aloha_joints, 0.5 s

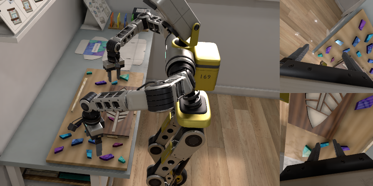R joints 75 56 -91 116 77 -81 117, 380 -220 80, 0 0 -100, 83 56 0, 42. L joints -32 119 15 109 -72 65 -123, 386 379 172, 0 1 -100, 50 -87 -1, 110. Torso joints 430. Base. Camera 180 1257 1097, 3 -80 -60, -100 -6 3
[-0.555, 2.075, 0.265, 1.910, -1.256, 1.128, -2.142, 1.00, 1.311, 0.983, -1.596, 2.025, 1.337, -1.417, 2.042, 0.38, 0.430, 0.000, 0.000, 0.000]

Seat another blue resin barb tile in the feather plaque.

[-0.555, 2.076, 0.264, 1.911, -1.256, 1.128, -2.141, 1.00, 1.250, 1.045, -1.584, 1.985, 1.308, -1.369, 2.322, 0.38, 0.430, 0.000, 0.000, 0.000]
